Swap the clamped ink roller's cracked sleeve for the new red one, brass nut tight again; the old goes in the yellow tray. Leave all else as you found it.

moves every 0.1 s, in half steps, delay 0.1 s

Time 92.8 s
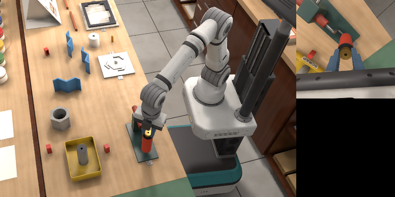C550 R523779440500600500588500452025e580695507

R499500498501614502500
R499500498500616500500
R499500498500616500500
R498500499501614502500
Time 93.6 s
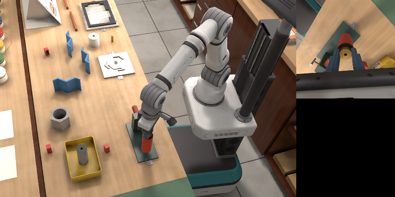C550 R523780439500600500444500417025e580695507

R498500501501614502500
R500500500501614502500
R500500500500614500500
R500500500500614500500
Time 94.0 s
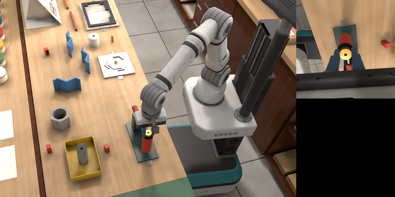C550 R523780439500600500400500497025e580695507

R500500500500606500500
R500500500500568500500
R500500500500526500500
hold
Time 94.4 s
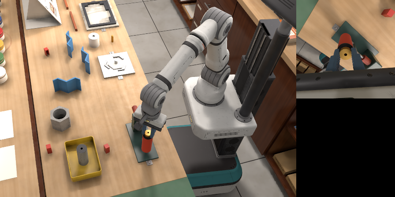C550 R523780439500600500411500546025e580695507

hold
R500500500500500500510
R500500500500500500509
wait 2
R500500500500492500500
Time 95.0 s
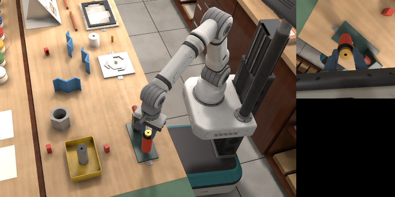C550 R523780439500600500411500546034e580695507

R500500500500454500500
R500500500500412500500
R501500502500390500500
R501500502500386500500
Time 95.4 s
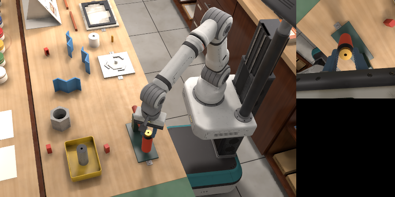C550 R523780439500600500401500515034e580695507

R500498500500386500500
R500498500500386500500
R500500500500386500500
R500500500500386500500
